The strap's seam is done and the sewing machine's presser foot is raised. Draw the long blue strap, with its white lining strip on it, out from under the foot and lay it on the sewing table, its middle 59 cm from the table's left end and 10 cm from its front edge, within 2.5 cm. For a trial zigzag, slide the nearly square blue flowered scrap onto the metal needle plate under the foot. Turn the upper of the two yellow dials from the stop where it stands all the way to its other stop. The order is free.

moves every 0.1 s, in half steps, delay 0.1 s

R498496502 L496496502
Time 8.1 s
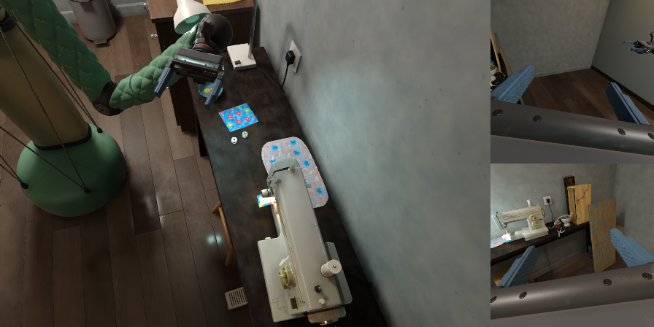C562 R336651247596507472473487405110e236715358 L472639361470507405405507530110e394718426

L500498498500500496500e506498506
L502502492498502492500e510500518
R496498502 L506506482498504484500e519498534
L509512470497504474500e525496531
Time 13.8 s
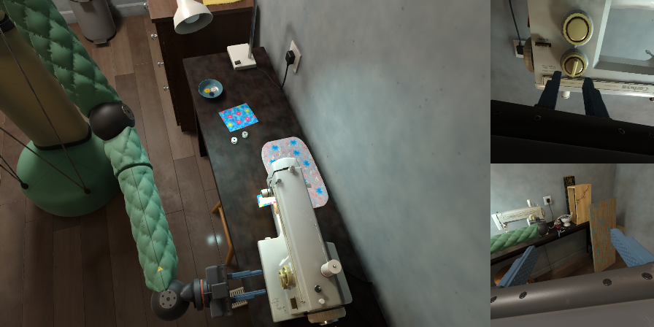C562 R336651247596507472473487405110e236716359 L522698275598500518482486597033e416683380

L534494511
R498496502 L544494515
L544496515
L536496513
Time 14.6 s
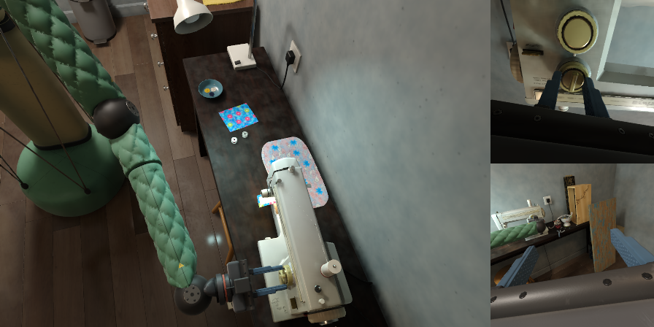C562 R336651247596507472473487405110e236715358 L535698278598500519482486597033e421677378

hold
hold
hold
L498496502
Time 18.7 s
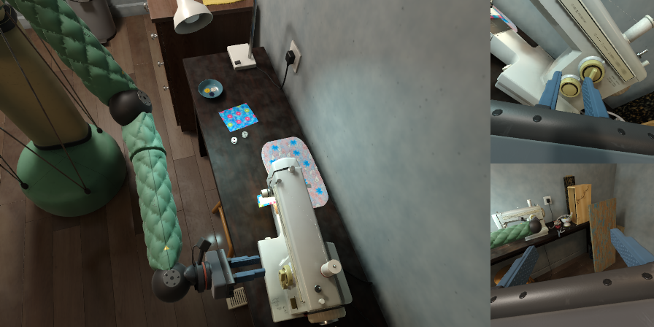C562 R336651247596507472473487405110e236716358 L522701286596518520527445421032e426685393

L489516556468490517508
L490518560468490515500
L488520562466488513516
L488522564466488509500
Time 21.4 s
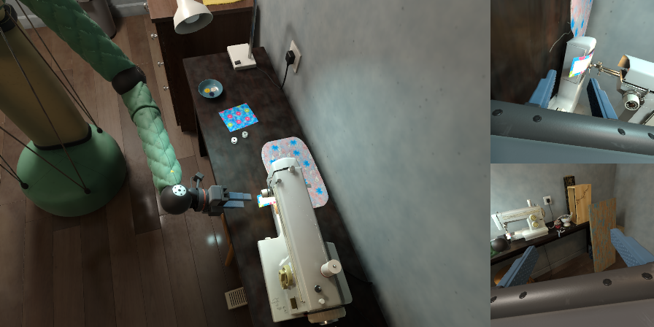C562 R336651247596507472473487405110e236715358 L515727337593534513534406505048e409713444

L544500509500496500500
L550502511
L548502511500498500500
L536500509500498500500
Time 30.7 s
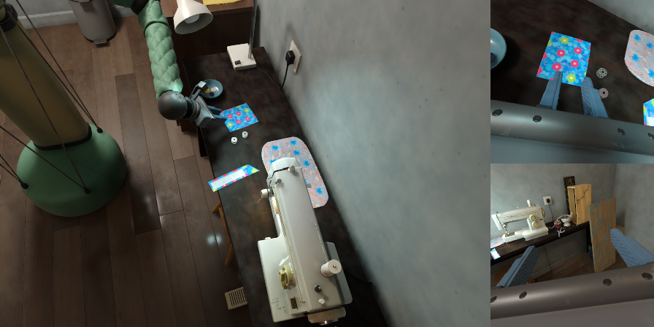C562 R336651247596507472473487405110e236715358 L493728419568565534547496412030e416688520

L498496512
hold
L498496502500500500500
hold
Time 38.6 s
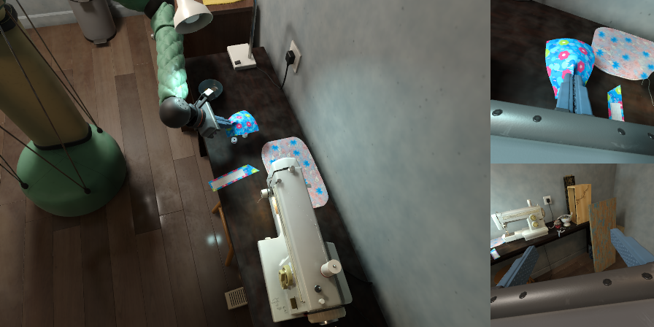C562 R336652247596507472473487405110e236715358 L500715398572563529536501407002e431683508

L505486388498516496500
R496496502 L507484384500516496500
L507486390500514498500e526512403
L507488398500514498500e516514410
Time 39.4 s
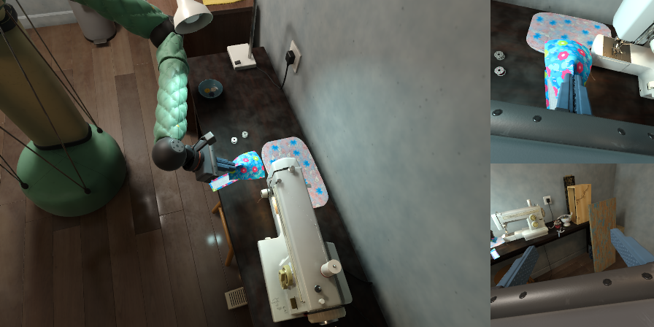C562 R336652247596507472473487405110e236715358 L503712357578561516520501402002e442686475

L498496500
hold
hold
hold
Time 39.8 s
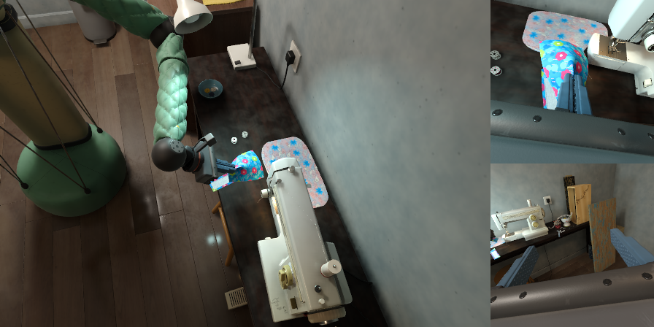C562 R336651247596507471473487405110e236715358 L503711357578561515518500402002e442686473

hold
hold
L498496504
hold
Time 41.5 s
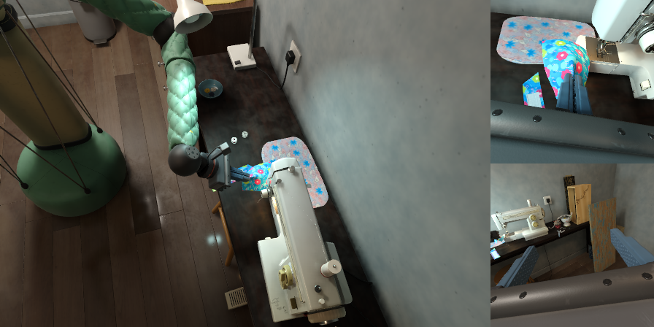C562 R336652247596507472473487405110e236715358 L515719352582558505505501400002e445682473

L520528482
L529512473
L533504467e497512448
L535496465
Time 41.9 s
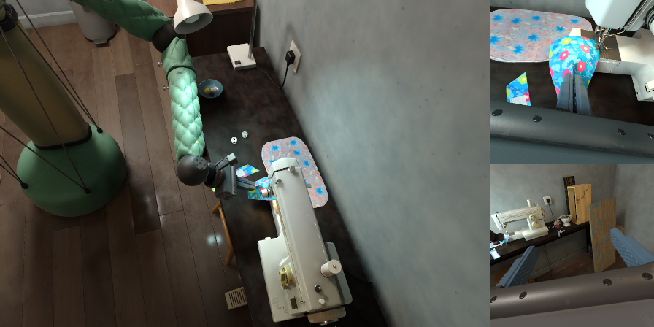C562 R336652247596507472473487405110e236715358 L521725347582557505505501400002e444684468

R496496502 L537494465
L537492465
L535496465
L531496469
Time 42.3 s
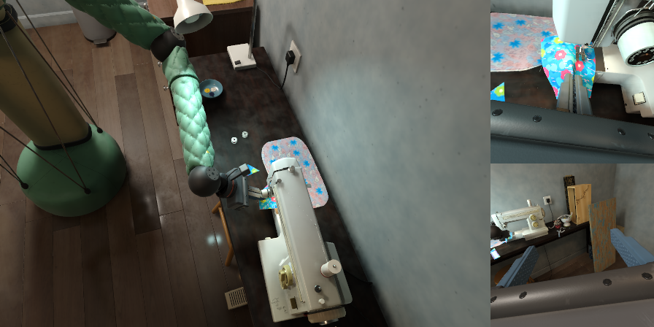C562 R336651247596507472473487405110e236715358 L529725340582558505505501400002e445685459

L525494477
L512494488
hold
hold
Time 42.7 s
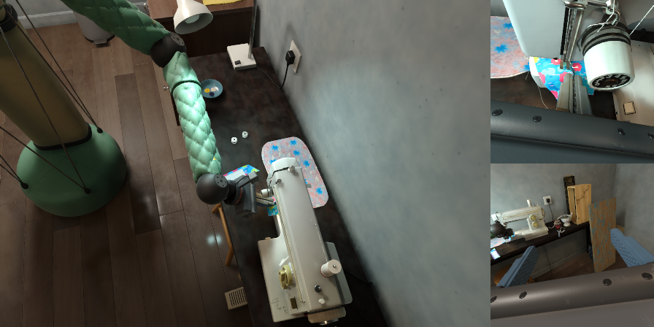C562 R336652247596507472473487405110e236715358 L534725335582558505505501400002e446684452

hold
L498496502
hold
L498496500500500500531
hold
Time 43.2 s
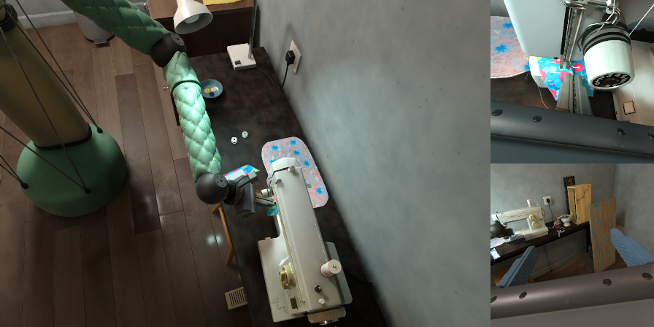C562 R336651247596507472473487405110e236715358 L534725335582558504505501400002e446684452

hold
hold
L490494502500500498504
L476490499
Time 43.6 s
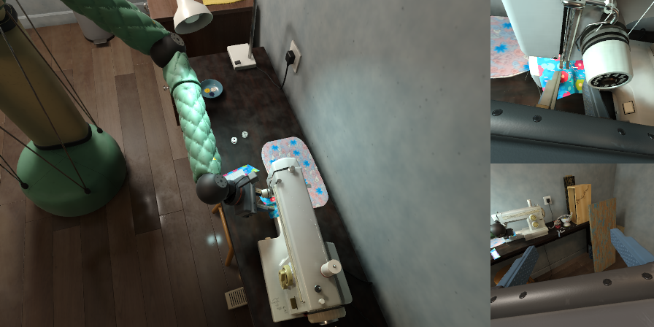C562 R336651247596507472473487405110e236715358 L534725335582558504505501400037e446684452

L456486497498500500504
L438480502498496500500
L427482524498488502489
L421492556500476504500e470532515
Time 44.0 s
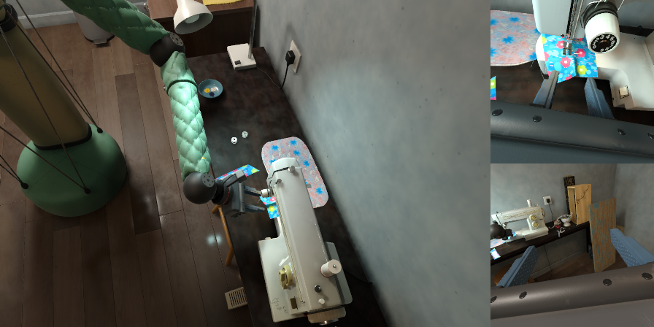C562 R336651247596507472473487405110e236715358 L523722335582557505507500400041e444686454

L436508584500466506480
L457530601498462508500
L479544605498464506494
L487552606498466506500
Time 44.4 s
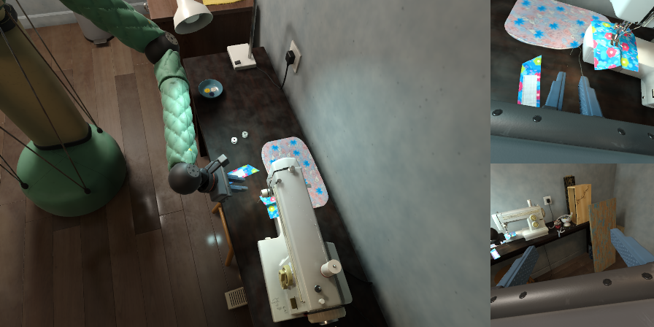C562 R336651247596507472473487405110e236715358 L512726353575562523530499404015e439691461

L492550586500472506500
L497546558500482504500
L501538532500490500500
L500534516
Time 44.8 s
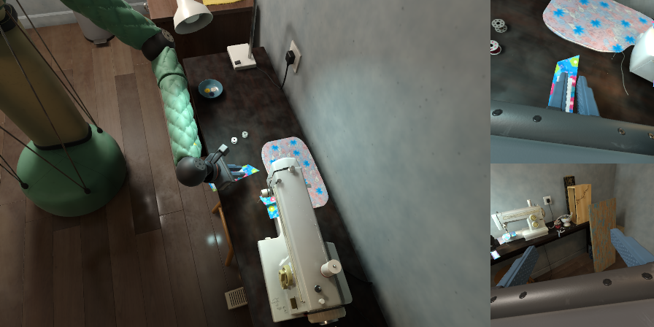C562 R336651247596507472473487405110e236715358 L511737368569564534545500411015e434695469

L506520508
L512506508
L518500514500500500497e500500492
L524500515
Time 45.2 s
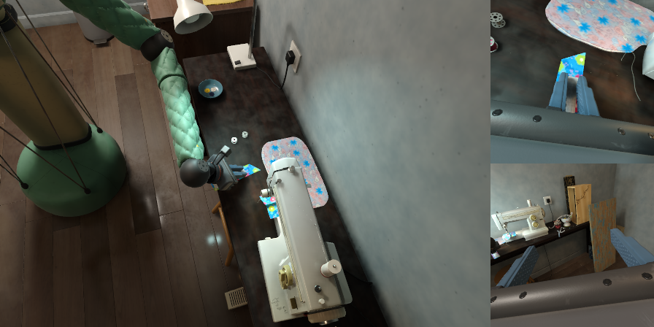C562 R336651247596507472473487405110e236715358 L513741370568564535546500411015e433696469

L524500515
L522500515
L516500512
hold
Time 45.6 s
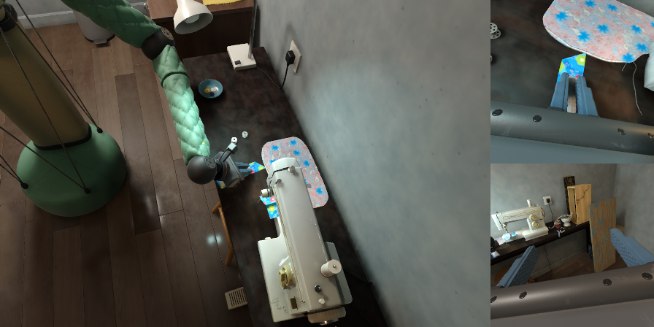C562 R336651247596507472473487405110e236715358 L518741373568564535546500411012e433695470

hold
hold
L500486504
L498470500500500502514
L492448486500506500500
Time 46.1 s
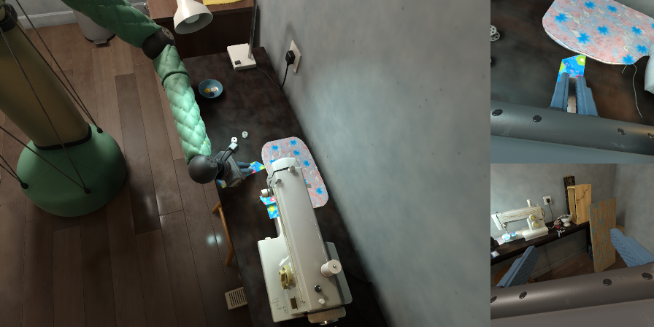C562 R336652247596507472473487405110e236715358 L518740373568564536546500411012e434694471

L477436471500512498538
L463432451500518496500
L454434433500524496533
L450434423502528496500
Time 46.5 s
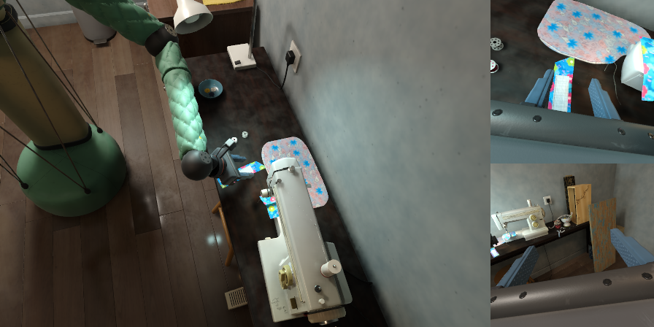C562 R336651247596507472473487405110e236715358 L515729367572563530539499408054e437691471

L450438427502528496527e511494470
L454442433500526498500
L459448441500524498509
L469462457500518498500
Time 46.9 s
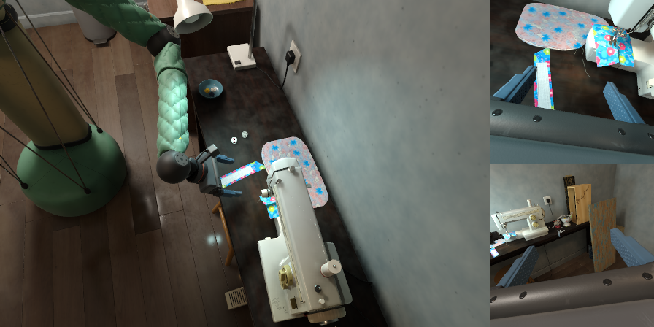C562 R336652247596507472473487405110e236715358 L505716351578561516520500402102e440689467

L479474471500510498500
L490484486
L494492496500502500500
hold
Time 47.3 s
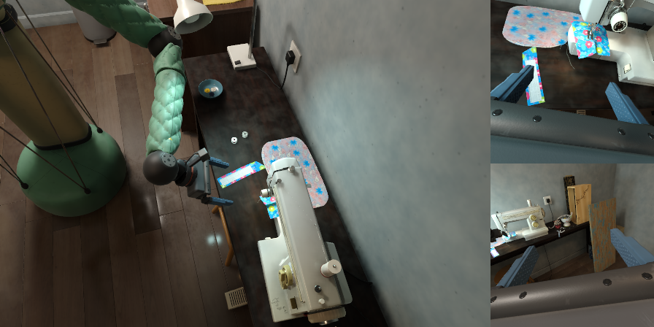C562 R336651247596507472473487405110e236715358 L500711344579560509511500401110e441688464

hold
hold
hold
hold
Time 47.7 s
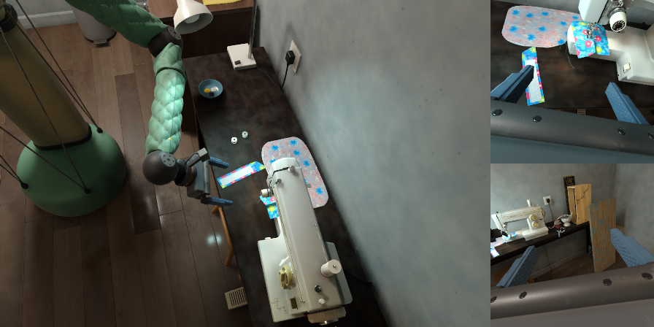C562 R336651247596507472473487405110e236715358 L500711344579560508511500401110e441688464

hold
hold
hold
hold
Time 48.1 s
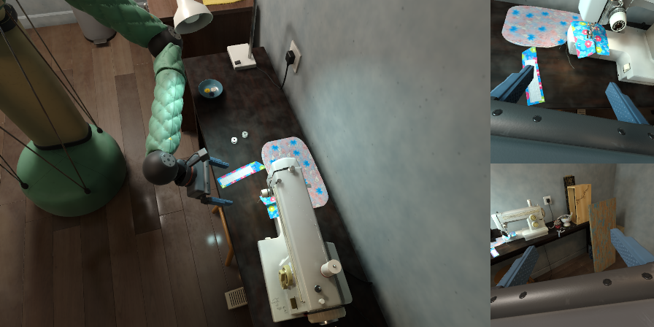C562 R336651247596507472473487405110e236715358 L500711344579560508511500401110e441688464

done
